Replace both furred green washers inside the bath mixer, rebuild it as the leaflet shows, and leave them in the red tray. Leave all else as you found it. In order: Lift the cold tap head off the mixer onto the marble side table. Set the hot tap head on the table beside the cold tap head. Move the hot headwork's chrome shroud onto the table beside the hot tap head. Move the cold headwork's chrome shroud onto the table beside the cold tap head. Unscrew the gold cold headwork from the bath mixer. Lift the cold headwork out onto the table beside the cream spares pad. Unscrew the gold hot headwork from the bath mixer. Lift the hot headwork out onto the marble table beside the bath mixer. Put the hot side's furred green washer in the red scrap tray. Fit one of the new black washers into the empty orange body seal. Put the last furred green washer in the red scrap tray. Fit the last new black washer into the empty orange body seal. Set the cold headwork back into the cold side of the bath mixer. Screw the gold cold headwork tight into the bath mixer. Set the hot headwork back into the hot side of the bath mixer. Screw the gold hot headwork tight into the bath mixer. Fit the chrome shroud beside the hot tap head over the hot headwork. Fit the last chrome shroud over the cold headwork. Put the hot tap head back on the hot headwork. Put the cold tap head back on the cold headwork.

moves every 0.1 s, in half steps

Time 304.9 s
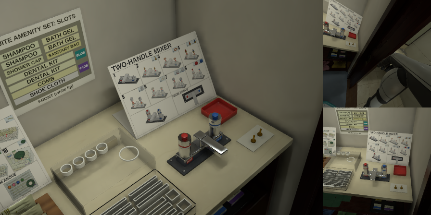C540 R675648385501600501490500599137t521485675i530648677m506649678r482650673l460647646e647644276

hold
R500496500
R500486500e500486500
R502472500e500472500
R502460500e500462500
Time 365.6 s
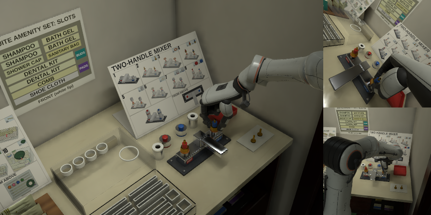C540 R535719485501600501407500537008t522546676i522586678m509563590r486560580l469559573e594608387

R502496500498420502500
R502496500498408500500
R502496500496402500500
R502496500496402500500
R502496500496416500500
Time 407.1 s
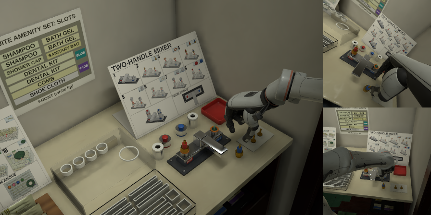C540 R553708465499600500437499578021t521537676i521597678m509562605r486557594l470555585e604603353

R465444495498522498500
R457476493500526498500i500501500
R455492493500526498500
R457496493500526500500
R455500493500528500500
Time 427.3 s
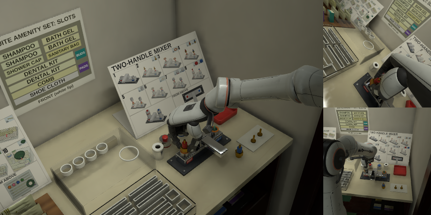C540 R506719460500600501410500543010t522544676i522585678m510564589r485561579l469559572e590605376

R504498500496458500500
R504498500496446500500
R502498500496436502500
R504498500496428502500
R504498500496416500500
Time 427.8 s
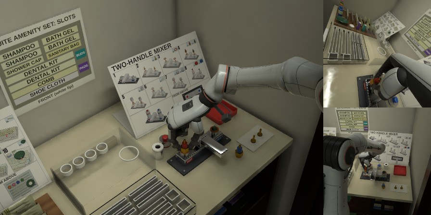C540 R506719460500600501400500490010t522544676i522585678m510564589r485561579l469559572e586609388

R502498500496410500500t500511497i502486495
R502498500496418498500t500503499i501496499
R504498500496440498500t500499500i500501500
R502498500496468498500t500499500i500501500
R502498500496496498500t500498500i500501500
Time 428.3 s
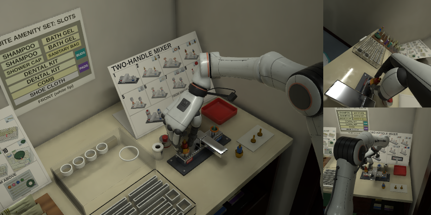C540 R507719460499600501425500434013t522543676i522588678m510564589r485561579l469559572e577618402

R502498500498528498500t500497500i500501500
R504498502498554500500t500493500i499508499m500500503r500499502l500499502
R504496502500578500500i499510499m500498507r500499505l500498505
R502498500500592500500t499498501i499507500m499498511r500499505l502496506
R502496498502586502500i500502501m499499505r500498509l501498507
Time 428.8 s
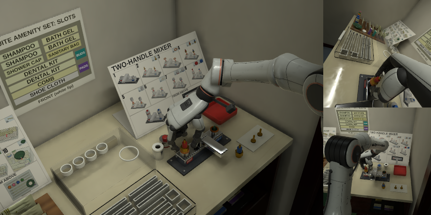C540 R507719460501600498400501491023t521536676i521599678m509562598r486559585l470556578e586609387

R502496498504576502500i500499500m500500503
R502496498504572502500i500498500m500500503r500499506l500501504
R502496498504558502500m500501505l501500502
R500496496504542500500m500500503r500500502l501500502
R500496498502534500500t500499500m500500503
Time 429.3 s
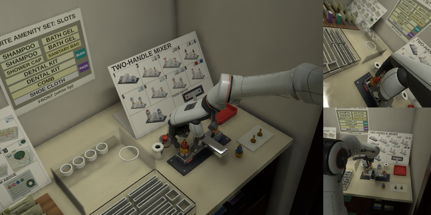C540 R507719460500600499409501541022t521537677i521598678m509562602r486557593l470556583e590606377

R500498498502534500500m500500503r500500501l500500501
R502498498502534500500
R500498498502532500500
R500498498502532500500
R500498498502530500500
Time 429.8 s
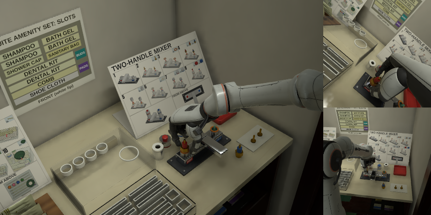C540 R507719460500600500426500568023t521536677i521597678m509562605r486557594l469556584e592605372

R502498498500528498500
R502498500500528498500
R500498500502528498500
R502498498502528498500
R502498500502530500500
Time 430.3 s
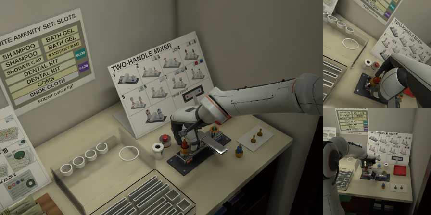C540 R507719460500600500447500585023t521536677i521597678m509562605r486557594l469556584e592604370

R502498500500530500500
R500500500500536498500
R500500500500548498500
R502498500502554498500
R502498500502556498500
